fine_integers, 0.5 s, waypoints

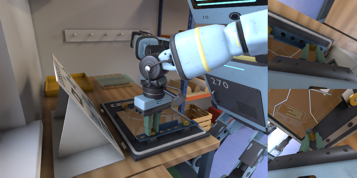R 413 -159 57, -1 0 -100, 85 -53 0, 22. L 554 68 61, 0 0 -100, 98 19 0, 22. Base. Camera 806 459 372, -40 -85 -35, -90 43 1
41339,-15931,5731,-27486,-15172,96,2206,55396,6833,6141,-20043,-24185,-90,2205,0,0,0

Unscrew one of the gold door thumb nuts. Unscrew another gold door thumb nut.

41393,-15945,5749,-27425,-15139,8,3236,55475,6828,6232,-20196,-24151,-170,3209,11,-1,1
